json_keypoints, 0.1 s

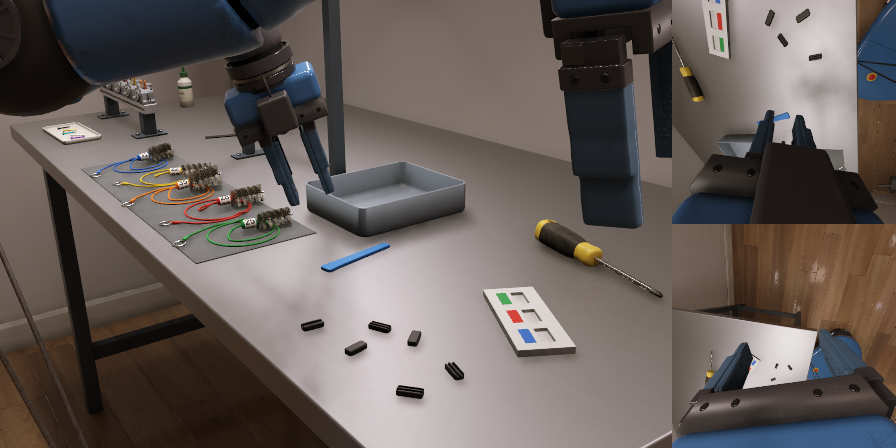R 640 -153 249, 17 3 -98, -57 -81 -12, 94. L 397 199 132, 28 13 -95, -94 -16 -30, 28. Camera 510 -566 368, -10 93 -34, 99 10 -4
{"right": {"points": [619.5, -156.2, 367.3, 672.7, -106.8, 256.1, 607.5, -199.2, 242.2]}, "left": {"points": [364.2, 183.6, 246.6, 374.6, 195.6, 125.2, 420.1, 203.3, 139.5]}}

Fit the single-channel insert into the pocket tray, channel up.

{"right": {"points": [619.5, -156.5, 367.3, 672.8, -107.0, 256.0, 607.6, -199.5, 242.1]}, "left": {"points": [357.5, 160.8, 241.0, 370.8, 167.3, 119.5, 411.9, 187.5, 134.6]}}
